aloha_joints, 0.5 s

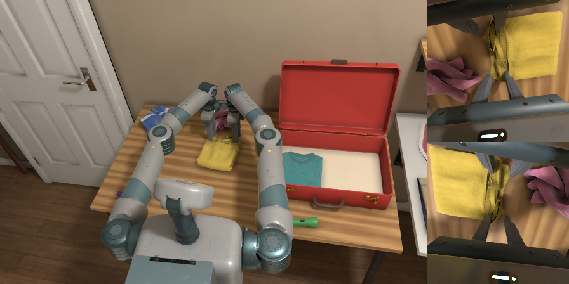R joints 92 0 -91 34 95 -95 -48, 776 -47 795, -10 1 -99, 98 -14 -10, 38. L joints 92 0 -93 30 96 -96 -69, 786 76 795, -10 2 -99, -98 15 11, 38. Torso joints 523. Base. Camera -439 -251 2050, 67 18 -72, 14 -98 -11
[1.608, 0.004, -1.626, 0.519, 1.669, -1.672, -1.202, 0.30, 1.598, 0.008, -1.581, 0.598, 1.658, -1.662, -0.835, 0.29, 0.523, 0.000, 0.000, 0.000]

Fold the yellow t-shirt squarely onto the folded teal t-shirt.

[1.619, 0.022, -1.619, 0.558, 1.646, -1.615, -1.182, 0.30, 1.609, 0.020, -1.584, 0.622, 1.626, -1.619, -0.824, 0.29, 0.523, 0.000, 0.000, 0.000]
